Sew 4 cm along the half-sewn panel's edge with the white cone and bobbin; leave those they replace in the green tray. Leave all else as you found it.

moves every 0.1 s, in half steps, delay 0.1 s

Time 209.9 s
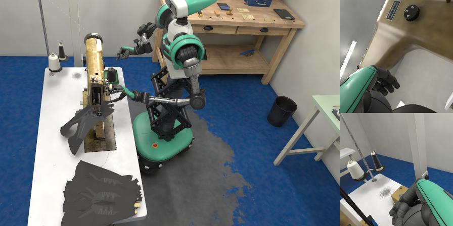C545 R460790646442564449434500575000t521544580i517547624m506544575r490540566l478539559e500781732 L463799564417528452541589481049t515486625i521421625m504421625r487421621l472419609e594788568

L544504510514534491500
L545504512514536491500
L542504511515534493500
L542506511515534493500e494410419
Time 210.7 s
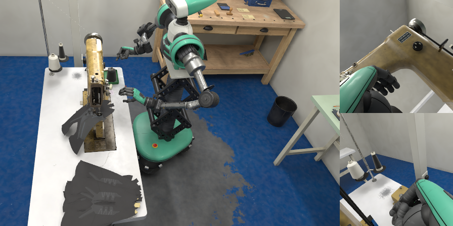C545 R460789646442564449434500575000t521544580i517547624m506544575r490540566l478539559e500781732 L481801570410543504541589479049t515486625i521421625m504421625r487421621l472419609e598754537

L540504511515534493500
L540504511515536493500
L540506511514536491500e465458477
L531504509510528494500e485478491
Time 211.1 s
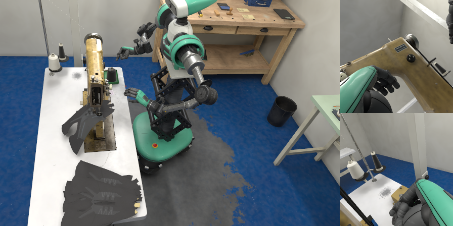C545 R460789646442564449434500575000t521544580i517547624m506544575r490540566l478539559e500781732 L489802573417546530541588478049t515486625i521421625m504421625r487421621l472419609e589740528

L517502504
hold
L502500499500500500500
hold
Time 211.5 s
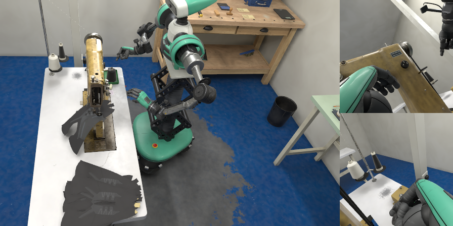C545 R460789646442564449434500575000t521544580i517547624m506544575r490540566l478539559e500781732 L494803575422547542541588477049t515486625i521421625m504421625r487421621l472419609e587737527

L500500500
hold
hold
Rt500501507i499510503m500500504r500500501
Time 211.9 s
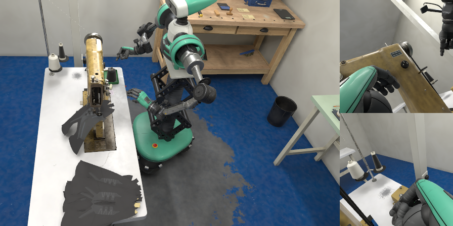C545 R460789646442564449434500575000t521544580i517547624m506544575r490540566l478539559e500781732 L494803575423547542541588477049t515486625i521421625m504421625r487421621l472419609e587737527

Rt498493527i497529505m500502520r500499513l501498506
Rt496470542i499545502m498522541r499511539l500501527
Rt495447535i503546498m498555544r497547553l497525546
Rt496453517m499553529r498564540l493561538
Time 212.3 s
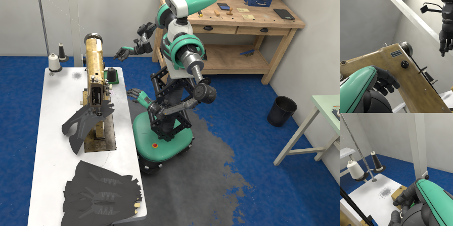C545 R460789646442564449434500575022t518529616i515580629m504553607r489542594l479536577e500781732 L494803575423547542541588477049t515486625i521421625m504421625r487421621l472419609e587737527

Rt498471501i505519496m500537509r499549517l494563516
Rt499488498m500518500r500526500l498538497
Rr500511498l500515493
hold
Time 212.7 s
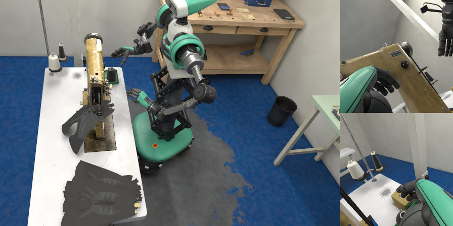C545 R460789646442564449434500575096t515489623i521605624m504603626r488602623l472598606e500781732 L494803575423547542541588477049t515486625i521421625m504421625r487421621l472419609e587737527

hold
L500500500
hold
hold
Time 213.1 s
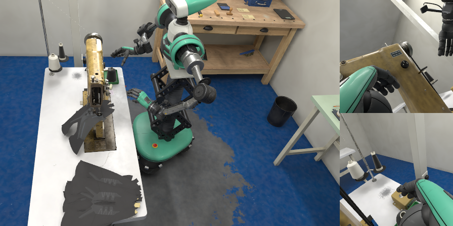C545 R460789646442564449434500575096t515488623i521605624m504606625r488607621l473602604e500781732 L494803575423547542541588477049t515486625i521421625m504421625r487421621l472419609e587737527

hold
hold
hold
hold
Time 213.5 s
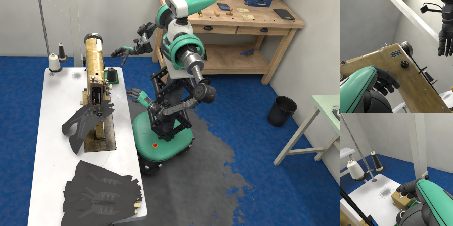C545 R460789646442564449434500575096t515488623i521605624m504606625r488607621l473602604e500781732 L494803575423547542541588477049t515486625i521421625m504421625r487421621l472419609e587737527

hold
hold
hold
hold
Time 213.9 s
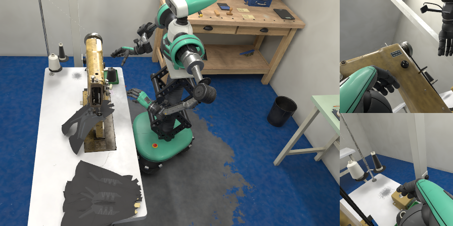C545 R460789646442564449434500575096t515488623i521605624m504606625r488607621l473602604e500781732 L494803575423547542541588477049t515486625i521421625m504421625r487421621l472419609e587737527

done
